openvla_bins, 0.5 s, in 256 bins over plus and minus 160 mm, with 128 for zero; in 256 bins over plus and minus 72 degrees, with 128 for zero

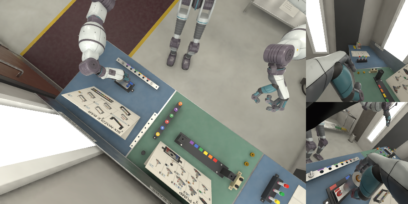R -219 -154 1087, 3 20 98, 99 11 -5, 54, tips 21 21 153, 34 95 154, 9 95 154. L 538 19 802, -36 66 66, -82 -56 12, 25, tips 24 -27 133, 25 -89 136, 9 -55 93. Base. Camera 2014, -1 -18 -98

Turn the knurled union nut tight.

128 128 128 128 124 109 70 128 127 128 128 128 128 128 125 128 128 128 128 128 128 128 52 128 128 128 128 128 128 128 128 128 128 128 128
